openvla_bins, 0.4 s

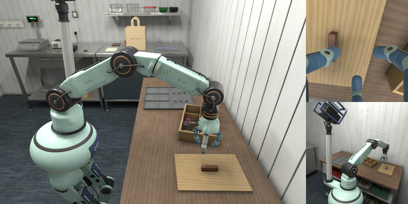R 225 187 833, 1 88 48, 38 -45 81, 56, tips 0 -36 146, 31 18 147, -31 18 147. Base. Camera 673, -1 -87 -49

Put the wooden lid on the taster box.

136 155 98 126 82 103 100 128 128 128 128 128 128 128 128 128 128 128 128
